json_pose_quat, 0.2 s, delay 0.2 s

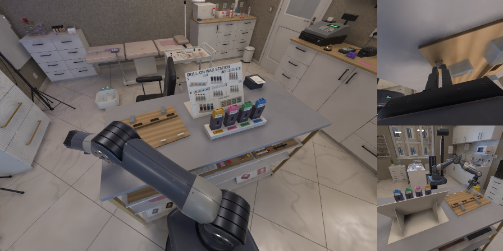R 512 329 916, 7 -57 -82, 99 11 0, 11. Base. Head -18 48. Camera 17 131 1575, 64 -21 -74, -32 -95 0
{"arm": {"position": [0.512, 0.329, 0.916], "rotation": [0.226, 0.637, 0.709, -0.200], "gripper": 0.011}, "base": [0.000, 0.000, 0.000], "head": [-0.322, 0.831]}

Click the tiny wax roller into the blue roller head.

{"arm": {"position": [0.502, 0.264, 0.970], "rotation": [0.225, 0.640, 0.707, -0.200], "gripper": 0.000}}
